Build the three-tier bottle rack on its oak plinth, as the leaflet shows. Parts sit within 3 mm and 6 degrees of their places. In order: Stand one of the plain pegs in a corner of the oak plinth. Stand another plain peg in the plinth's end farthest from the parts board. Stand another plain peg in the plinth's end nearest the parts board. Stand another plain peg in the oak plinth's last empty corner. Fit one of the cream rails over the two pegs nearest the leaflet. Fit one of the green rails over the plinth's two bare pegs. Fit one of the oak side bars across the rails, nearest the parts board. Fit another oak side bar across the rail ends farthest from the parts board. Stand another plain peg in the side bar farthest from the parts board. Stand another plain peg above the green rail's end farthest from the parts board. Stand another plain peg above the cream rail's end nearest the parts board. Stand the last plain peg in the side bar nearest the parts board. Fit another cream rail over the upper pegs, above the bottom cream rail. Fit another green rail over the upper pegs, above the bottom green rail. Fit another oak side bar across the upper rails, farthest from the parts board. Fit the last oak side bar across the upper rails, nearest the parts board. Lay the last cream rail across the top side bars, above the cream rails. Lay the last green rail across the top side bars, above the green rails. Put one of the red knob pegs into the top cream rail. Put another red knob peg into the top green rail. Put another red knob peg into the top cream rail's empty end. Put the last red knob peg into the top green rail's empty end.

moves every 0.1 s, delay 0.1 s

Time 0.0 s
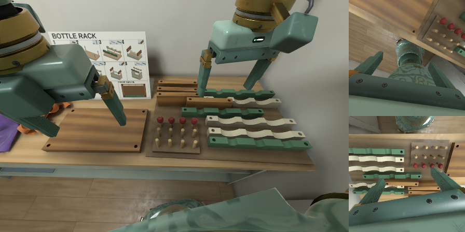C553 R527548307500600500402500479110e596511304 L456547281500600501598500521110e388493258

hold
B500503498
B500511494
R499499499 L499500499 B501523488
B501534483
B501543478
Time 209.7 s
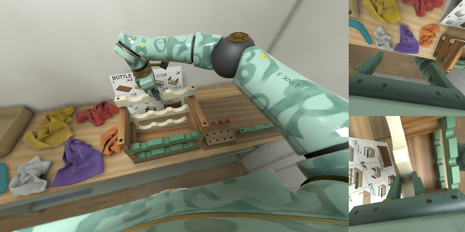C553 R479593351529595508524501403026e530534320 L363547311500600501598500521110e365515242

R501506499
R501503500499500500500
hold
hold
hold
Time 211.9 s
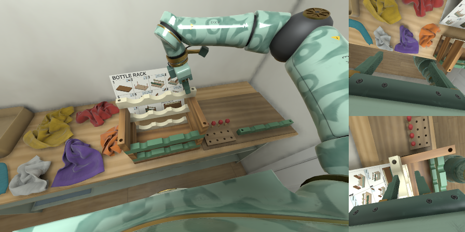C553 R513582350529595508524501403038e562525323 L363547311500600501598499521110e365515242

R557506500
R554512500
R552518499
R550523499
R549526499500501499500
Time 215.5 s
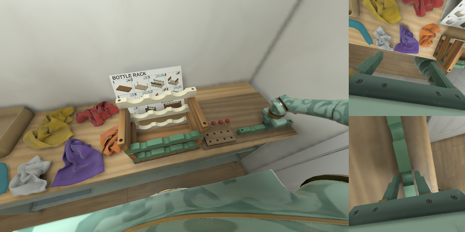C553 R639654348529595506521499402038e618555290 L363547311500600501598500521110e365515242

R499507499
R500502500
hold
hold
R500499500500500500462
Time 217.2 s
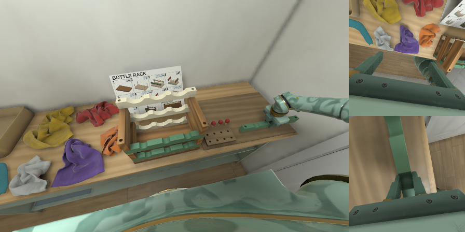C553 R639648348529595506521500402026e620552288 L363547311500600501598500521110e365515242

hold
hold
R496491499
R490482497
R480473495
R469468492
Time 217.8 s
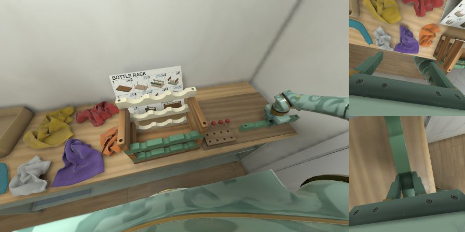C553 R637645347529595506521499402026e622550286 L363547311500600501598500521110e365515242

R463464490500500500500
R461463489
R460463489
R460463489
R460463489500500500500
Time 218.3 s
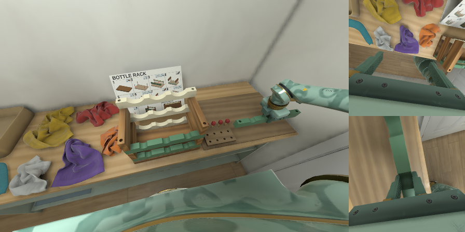C553 R618627342529595507521500402026e626543279 L363547311500600501598500521110e365515242

R460463490
R459463489
R459463489499499500500
R459463489e494491514
R458463489e492489517
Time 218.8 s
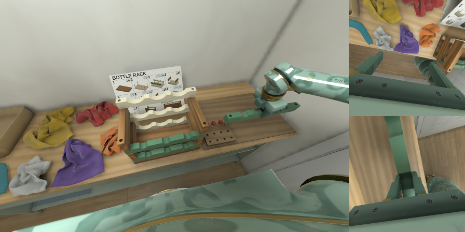C553 R597607337530595507522501402026e626540279 L363547311500600501598500521110e365515242

R456466489e488490522
R453472488e486489526
R450482487
R448490486
R446495486500499501500
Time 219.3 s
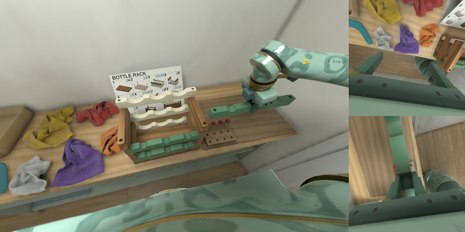C553 R573592331530595507522500402026e619535291 L363547311500600501598500521110e365515242

R444498485
R444500485
R445500485499499500500
R445499485
R445499485499499501500
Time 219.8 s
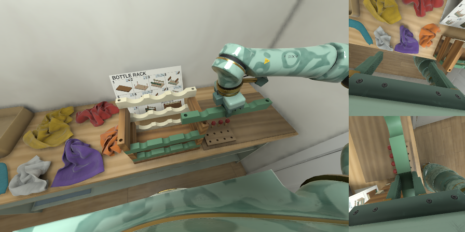C553 R545591324530595508523501403026e600534311 L363547311500600501598500521110e365515242

R445499485
R445499485
R445500484e444499516
R445500484e443496511
R445499485500499501500
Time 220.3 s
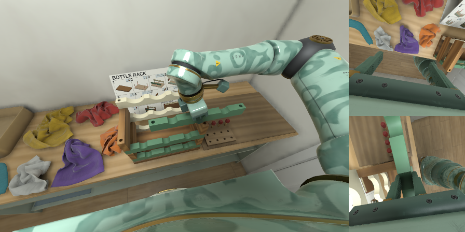C553 R517590316530595508523501403026e571536323 L363547311500600501598500521110e365515242

R447499485
R453503486
R462506489
R476510493
R489512496
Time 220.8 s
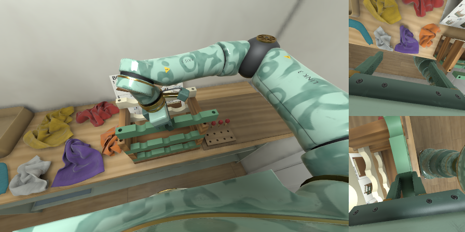C553 R492592310530595508524501403026e545537324 L363548311500600501598500521110e365515242

R497509498
hold
hold
hold
hold
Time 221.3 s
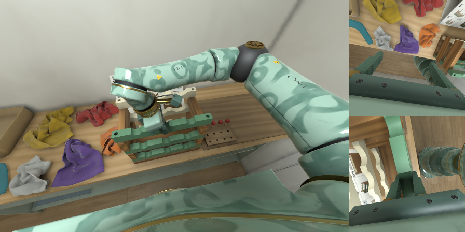C553 R489596309529595508524501403026e542540323 L363547311500600501598500521110e365515242

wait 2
R500500499
R500501499499500500500
R500501499
R500502500499499500500
R500504500
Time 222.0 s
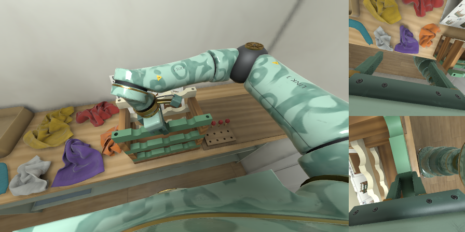C553 R488596309529595507524500403026e542540323 L363547311500600501598500521110e365515242

R500504499
R500502499
hold
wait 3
R500501499499500500516
hold
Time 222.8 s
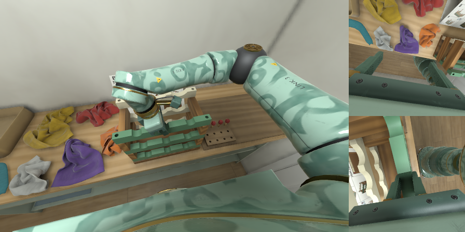C553 R488598309529595508525500403026e542541323 L363547311500600501598500521110e365515242

hold
hold
R501495500
R501487500
R501477500
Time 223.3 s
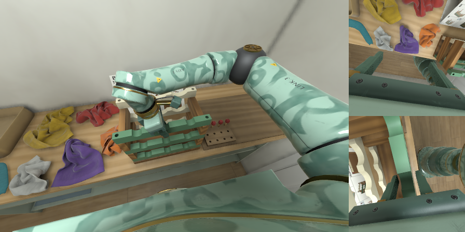C553 R488597309529595507525499403042e542541323 L363547311500600501598499521110e365515242

R502468500
R512469507500501503496
R527479517499501508500
R540491526497501511500
R545497529497501513500
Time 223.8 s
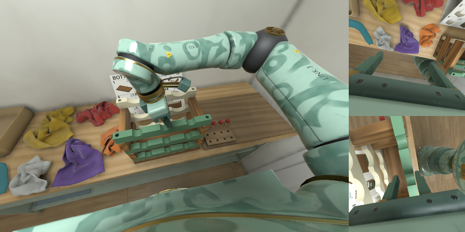C553 R494584313524597506524500403038e551533324 L363548311500600501598499521110e365515242

R545499529497501513500 L501499500
R543500528497501513500
R543502528497501513500
R544506529498501513500
R543514528498501512500
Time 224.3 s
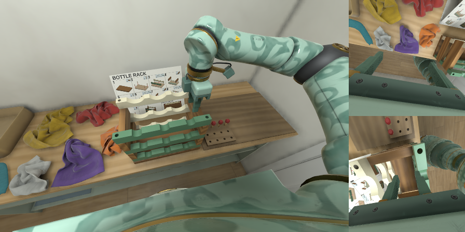C553 R517584328499600499523500403038e588540318 L363547311500600501598499521110e365515242

R540522526498501511500
R537527525498500511500
R536529524498500511500
R530531519499501509500
R521534513500501506500
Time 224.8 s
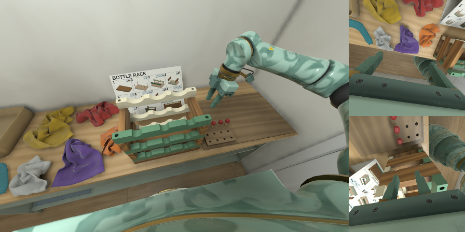C553 R537595342478597495523500403038e608548303 L363547311500600501598499521110e365515242

R511535507500501503500
R503533502
R500532500
R499531500
R499531500
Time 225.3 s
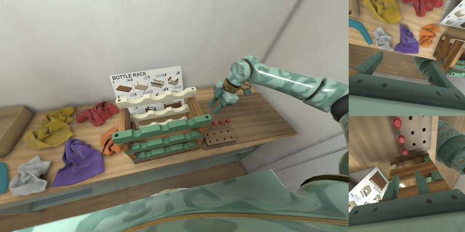C553 R543613346472596494522501402038e611555299 L363547311500600501598499521110e365515242

R500531500
R500532499
R500532499
R500528499
R500521500
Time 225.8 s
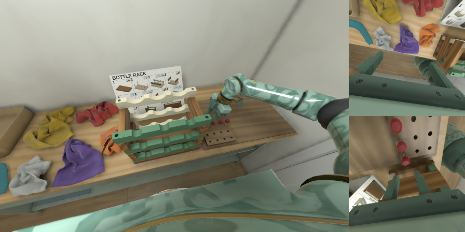C553 R543631346472596494522501402038e608563299 L363547311500600501598500521110e365515242

R500513500
hold
hold
hold
hold
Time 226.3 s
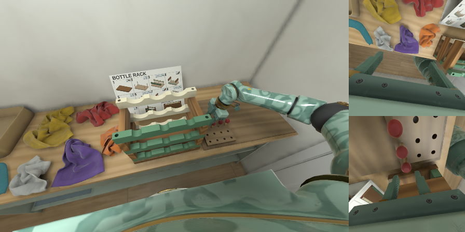C553 R543637346472596495522501402038e607566298 L363547311500600501598500521110e365515242

hold
R501509499
R501518499500500501500
R501520499
R500517499
R500510499
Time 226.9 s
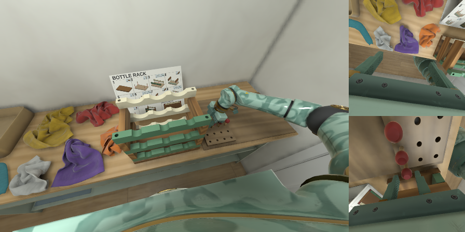C553 R543644345471596494522501402038e606568298 L363547311500600501598500521110e365515242

hold
hold
R500500500500500500462
hold
hold
R500499500
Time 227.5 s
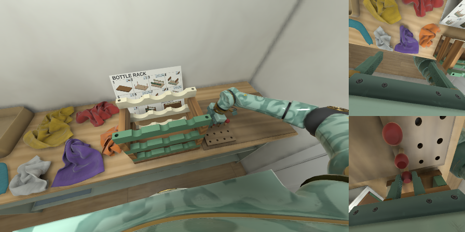C553 R543646345471596494522501402025e605569298 L363547311500600501598500521110e365515242

R500498500
R500494500
R500488500
R501482500
R501479500
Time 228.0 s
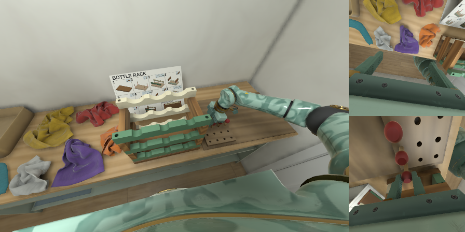C553 R543642345471596494522501402024e606568298 L363547311500600501598500521110e365515242

R500482499
R500488499
R500493500
R500497500
hold
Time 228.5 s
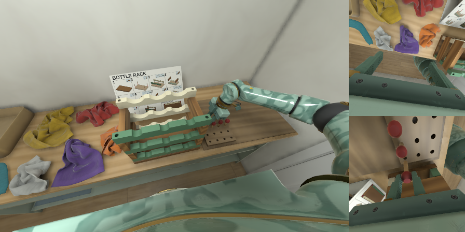C553 R543635345471596494522501402024e608565298 L363547311500600501598500521110e365515242

hold
R499491500
R497481500
R494467499
R491457499
R489450499
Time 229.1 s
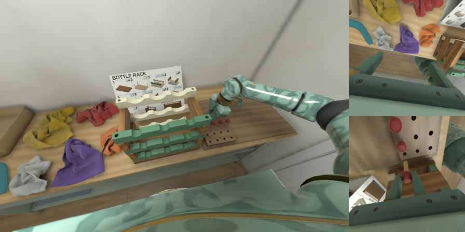C553 R542628345471596495521501402024e608562298 L363547311500600501598500521110e365515242

R489447499
R488447499
R488446499
R487446498
R486448498
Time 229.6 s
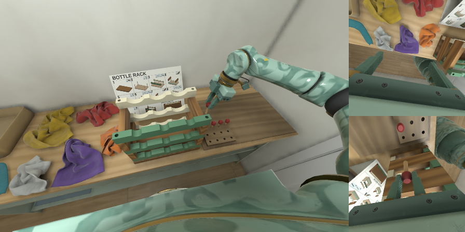C553 R536600345471596495521501402024e608552303 L363547311500600501598500521110e365515242

R478452498
R469458498
R459469498
R452479498
R448484498
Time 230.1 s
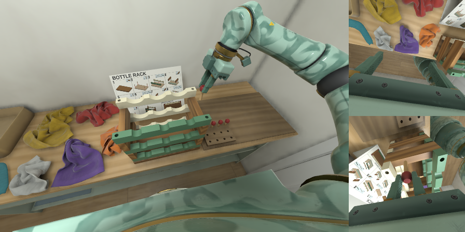C553 R522577344471596495521501402024e598544312 L363547311500600501598500521110e365515242

R447486498
R447488497
R447489497
R446492498
R445496498
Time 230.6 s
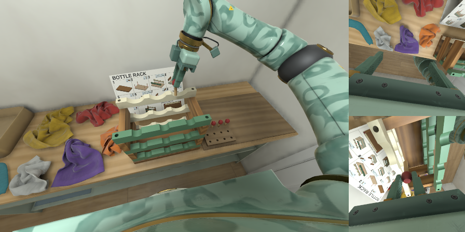C553 R494570343472596495521501402024e574540322 L363547311500600501598500521110e365515242

R445499498
R445499497
R446499497
R446500498
R446500498
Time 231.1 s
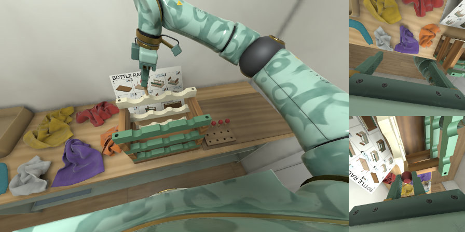C553 R465569342472596495521501402024e547536324 L363547311500600501598500521110e365515242

R447501498
R453504498
R463507499
R478511500
R491513501
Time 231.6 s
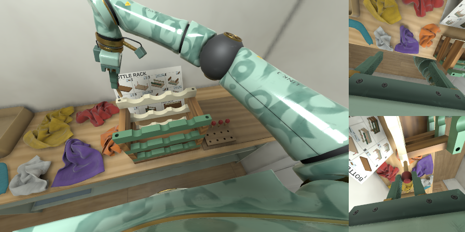C553 R440570341472596495521501402024e520533316 L363547311500600501598500521110e365515242

R498509502
hold
hold
hold
hold
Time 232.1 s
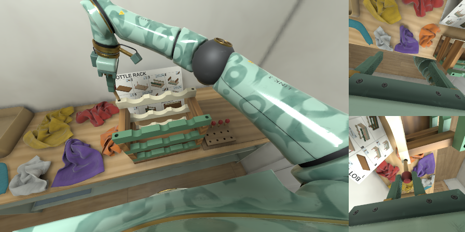C553 R437574341471596496521502402024e518535315 L363547311500600501598500521110e365515242

hold
R502502499
R502505499
R502508499
R501510499
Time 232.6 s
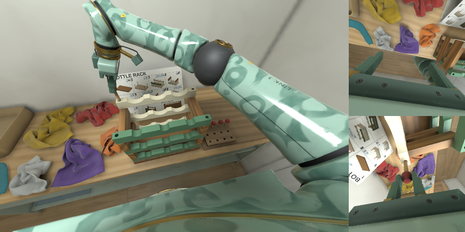C553 R437575341471596496521502402024e518536315 L363547311500600501598499521110e365515242

R501514500
R500516500
R500515499
R500513499
R500511499
